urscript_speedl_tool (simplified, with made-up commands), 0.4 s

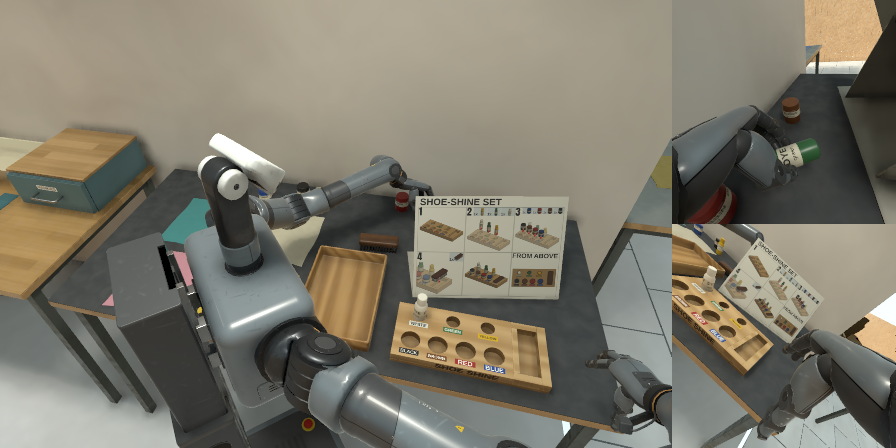R 509 819 409, 1 98 17, 7 -17 98, 96, tips 17 -13 122, 29 106 123, 6 107 125, -18 107 121. L 273 926 1116, 24 88 -40, -89 4 -45, 27, tips 17 -25 123, 25 -68 124, 6 -68 124, -14 -42 57. Base. Camera 994, -2 66 75, 100 3 0

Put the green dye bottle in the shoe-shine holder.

right: speedl(in_tool([0.000, 0.000, 0.000, 0.00, 0.00, 0.00]), a=5)
right: rq_move(0)
right: set_thumb([0.000, 0.000, 0.000])
right: set_index([0.000, 0.000, 0.000])
right: set_middle([0.000, 0.000, 0.000])
right: set_ring([0.000, 0.000, 0.000])
left: speedl(in_tool([0.015, 0.051, -0.091, 0.03, -0.23, 0.11]), a=5)
left: rq_move(223)
left: set_thumb([0.000, 0.000, 0.000])
left: set_index([0.000, 0.000, 0.000])
left: set_middle([0.000, 0.000, 0.000])
left: set_ring([0.000, 0.000, 0.000])
set_base([0.000, 0.000, 0.000])
